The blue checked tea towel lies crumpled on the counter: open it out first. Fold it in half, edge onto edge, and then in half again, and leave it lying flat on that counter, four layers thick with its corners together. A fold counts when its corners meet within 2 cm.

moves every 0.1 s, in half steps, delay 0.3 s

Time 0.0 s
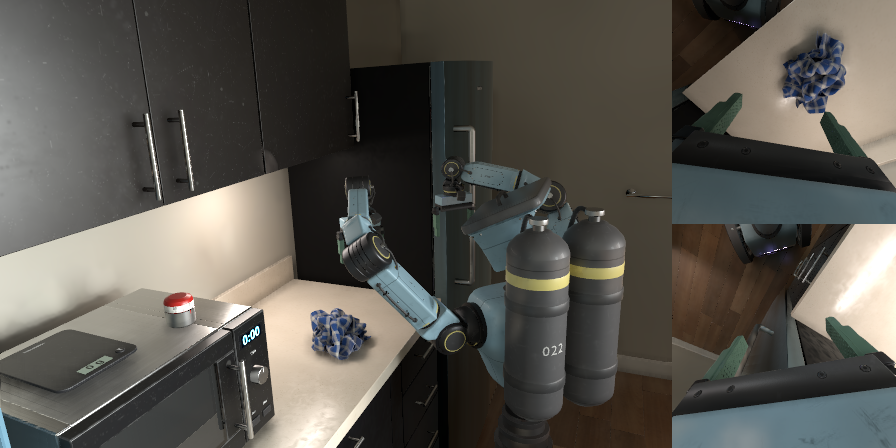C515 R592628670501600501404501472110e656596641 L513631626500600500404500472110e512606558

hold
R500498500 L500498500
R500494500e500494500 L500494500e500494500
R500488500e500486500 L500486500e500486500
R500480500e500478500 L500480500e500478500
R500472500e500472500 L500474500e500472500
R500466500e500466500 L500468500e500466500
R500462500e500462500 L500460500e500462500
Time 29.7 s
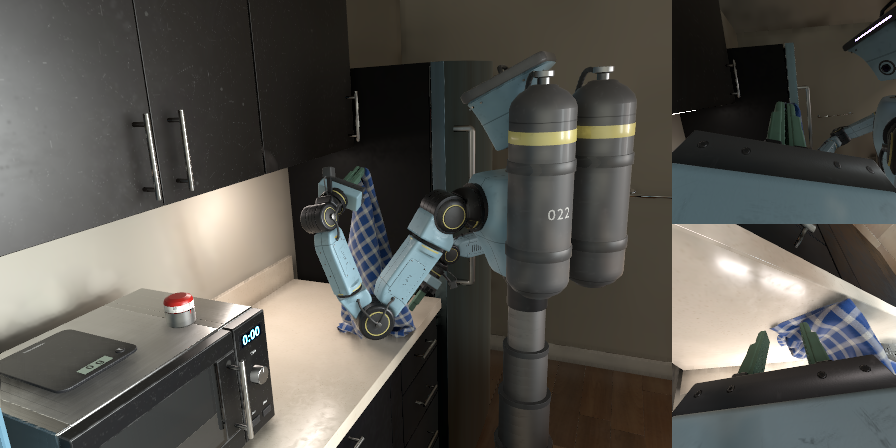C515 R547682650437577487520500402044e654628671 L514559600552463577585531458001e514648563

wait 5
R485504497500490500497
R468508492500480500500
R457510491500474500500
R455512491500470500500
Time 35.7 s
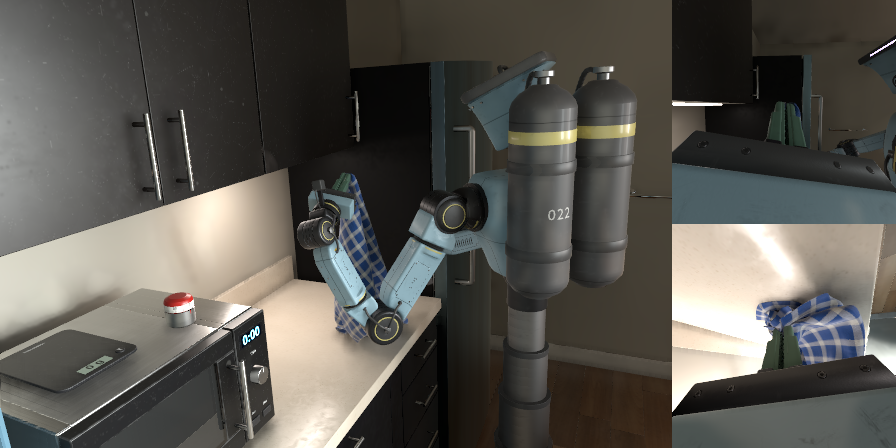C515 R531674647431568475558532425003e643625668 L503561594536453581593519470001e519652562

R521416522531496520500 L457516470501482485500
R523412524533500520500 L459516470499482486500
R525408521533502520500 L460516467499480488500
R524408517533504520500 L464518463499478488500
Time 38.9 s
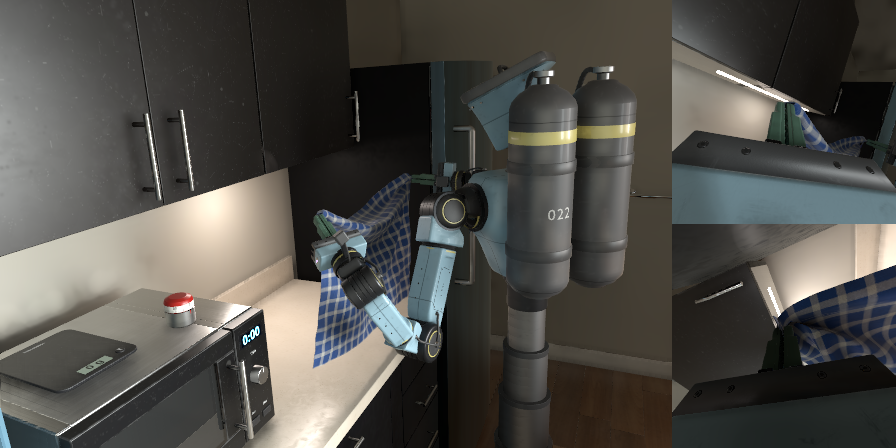C515 R558580669410494543490599494003e665610683 L486576546461450577591490540001e540656544

hold
hold
hold
hold
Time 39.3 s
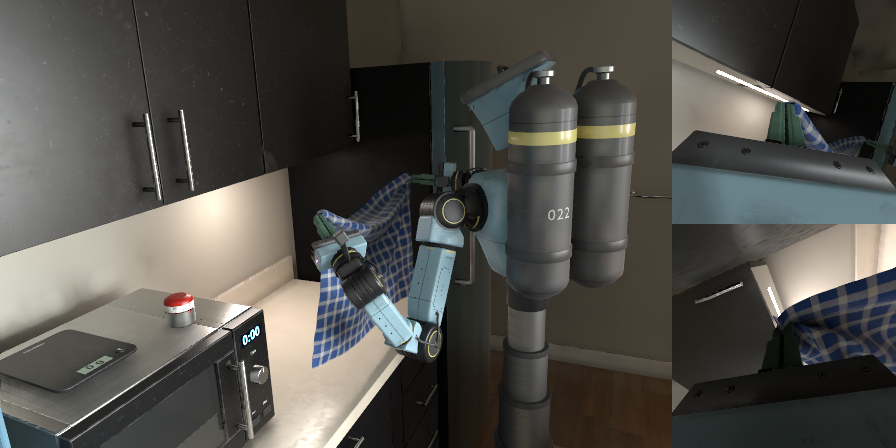C515 R558580669410494543490599494003e665610683 L486576546461450577591490540001e540656544

hold
hold
hold
hold
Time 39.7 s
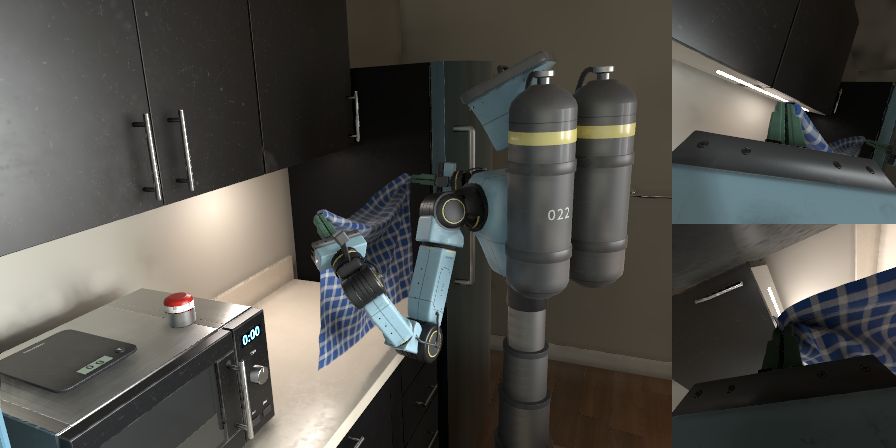C515 R558580669410494543490599494003e665610683 L486576546461450577591490540001e540656544

hold
hold
hold
hold
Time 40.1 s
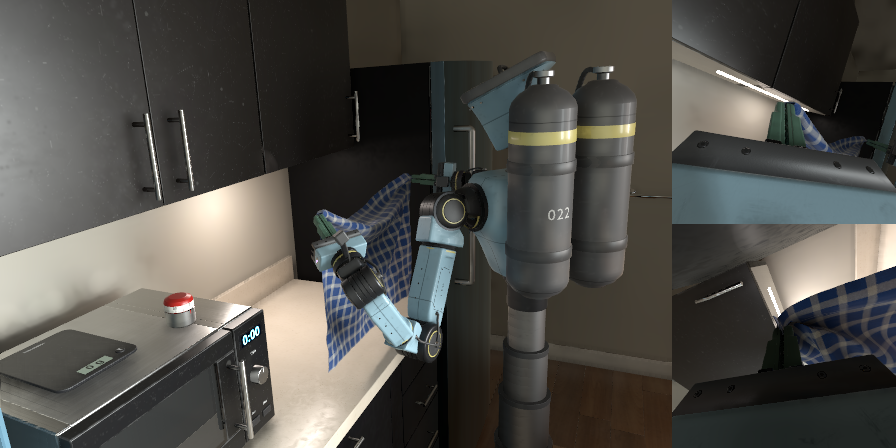C515 R558580669410494543490599494003e665610683 L486576546461450577591490540001e540656544

hold
hold
hold
hold
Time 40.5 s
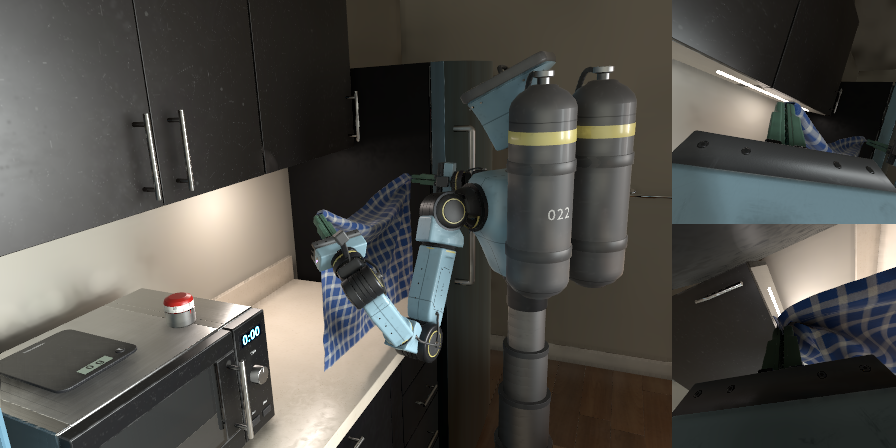C515 R558580669410494543490599494003e665610683 L486576546461450577591490540001e540656544

hold
hold
L500500500498502500500
L500500500495502503500e506494482
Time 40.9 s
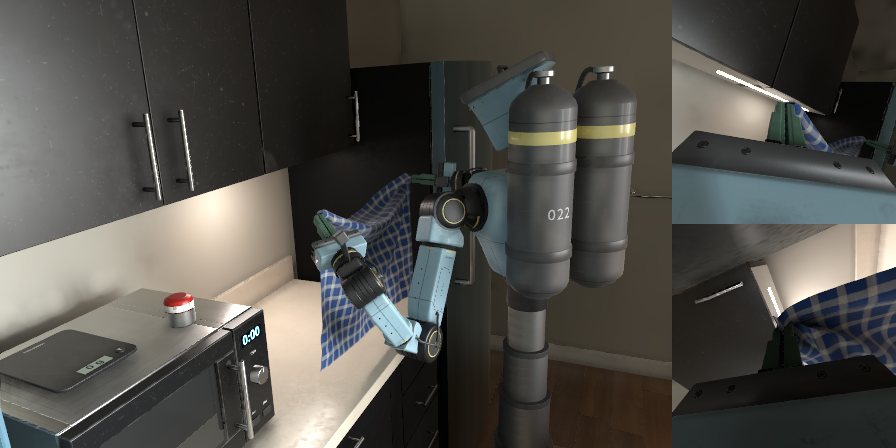C515 R558580669410494543490599494003e665610683 L486576546461450577591490540001e540656544

L502502500491502506500e523490464
L502504498489502506500e536486447
L501504496487504507500e544478436
L500504490487502507500e550468428
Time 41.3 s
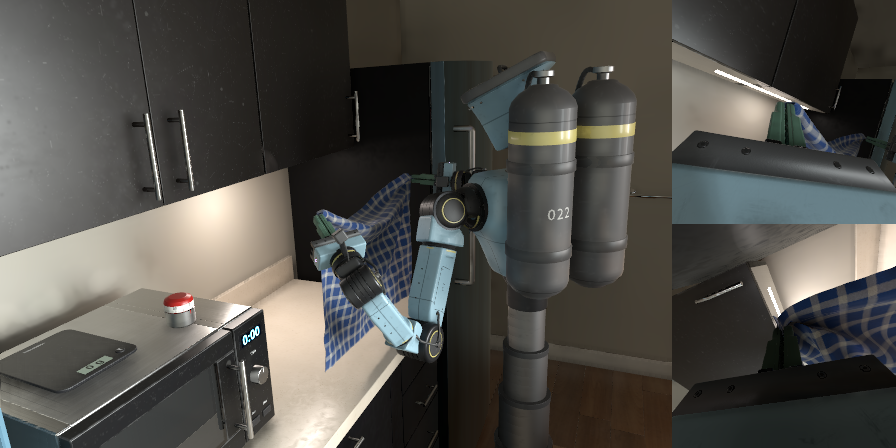C515 R558580669410494543490599494003e665610683 L486576546462452579592492539001e541656543

L499502484487500505500e554458425
L498502480487498505500e554452425
L497500476489496504500e551448432
L496498472491494504500e547448441
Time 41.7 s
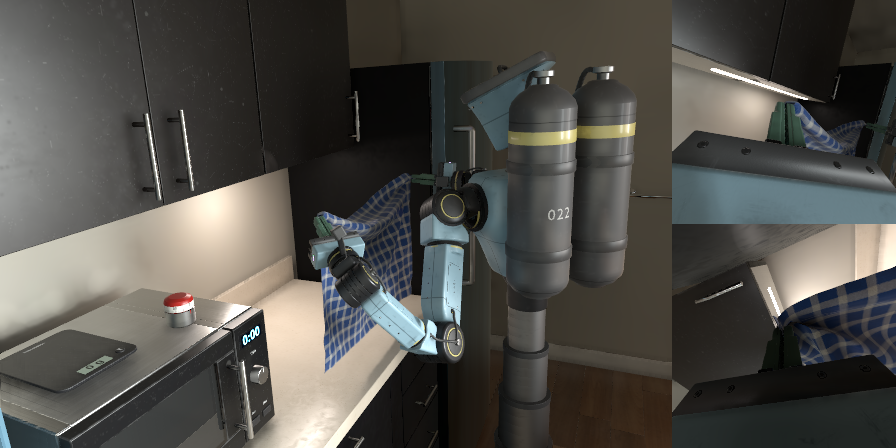C515 R558580669410494543490599494003e665610683 L486577545466458584593501537001e550651529

L495496475492492502500e541450451
L495496478494492501500e531458463
L497498486496494501500e520472477
L498500492e510486490
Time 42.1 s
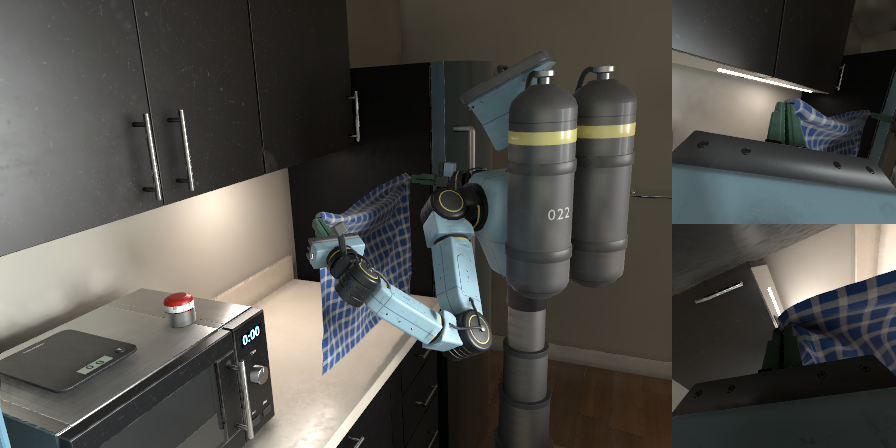C515 R558580669410494543490599494003e665610683 L485576539465464586591507540001e561640515

hold
hold
hold
hold
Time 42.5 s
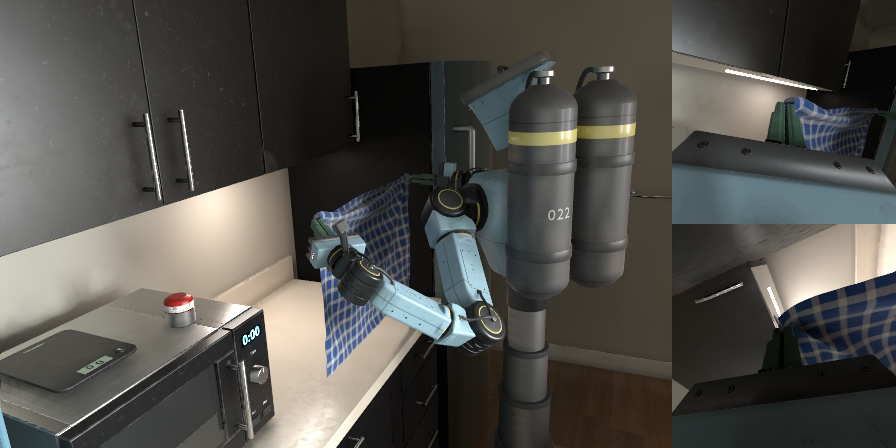C515 R558580669410494543490599493003e665610683 L484576537462466586590508543001e566634509

hold
hold
R500502500 L500502500
R500510500e500510500 L500510500e500510498
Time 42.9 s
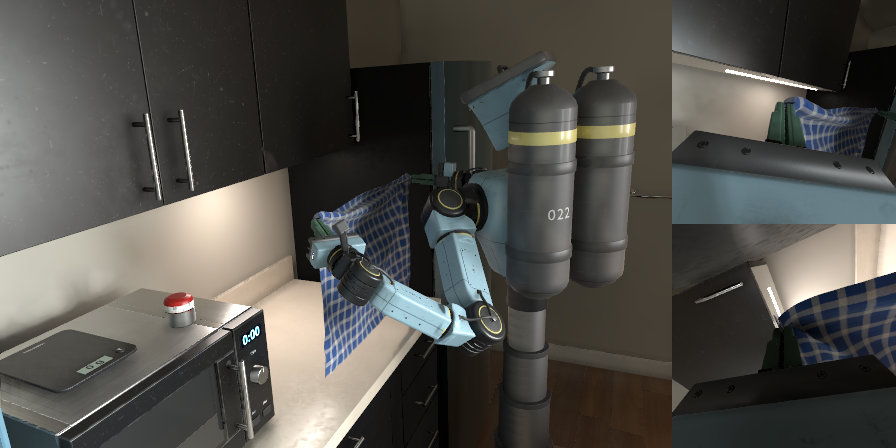C515 R558580669410494543490599493003e665610683 L484576537462466586590508543001e566634509

R500526500e500524500 L500526500e500526498
R500540500e500540500 L500540500e498540500
R500550502e502550498 L500552500e501546504
R500550500e502548498 L500550500e500544502
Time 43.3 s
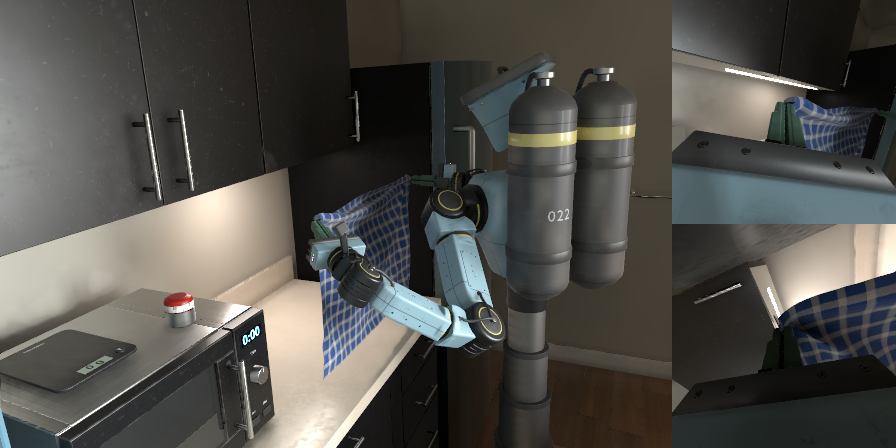C515 R558581669410494543490599493003e665611683 L484578537462466586590508543001e566634509

R500544500e502544500 L500544500e498542500
R500542500e500542500 L500542498e498540500
R500540500e500540500 L500540498e498540500
R500538500e500538500 L500538500e500538498
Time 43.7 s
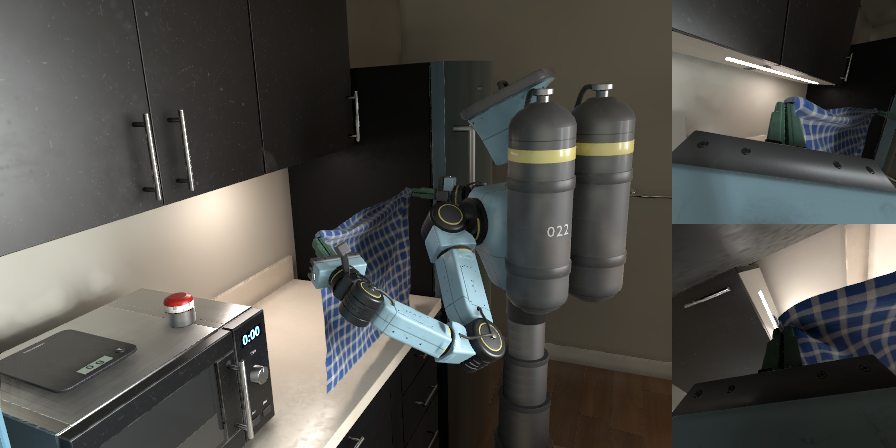C515 R558592669410494543490599494003e665621683 L484588537462466586590508543001e566644510

R500536502e498538500 L500536500e499538496
R500528500e496532503 L500528500e497534495
R500512500e496516503 L500512500e497518496
Re498504500
